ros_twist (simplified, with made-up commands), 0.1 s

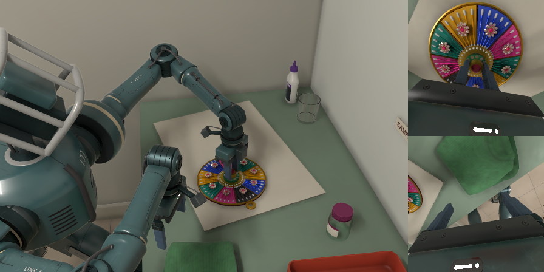R 349 45 153, 0 0 -100, 0 -100 0, 110. L 402 381 44, 0 0 -100, 30 95 0, 30. Base. Camera 672 -567 963, -28 73 -62, 94 33 -3

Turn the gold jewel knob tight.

right_twist: {linear: {x: 0.000, y: 0.000, z: 0.000}, angular: {x: 0.00, y: 0.00, z: 0.00}}
right_gripper: {position: 0.110}
left_twist: {linear: {x: -0.004, y: -0.001, z: 0.005}, angular: {x: 0.01, y: -0.01, z: -0.02}}
left_gripper: {position: 0.042}
cmd_vel: {linear: {x: 0.000, y: 0.000}, angular: {z: 0.00}}
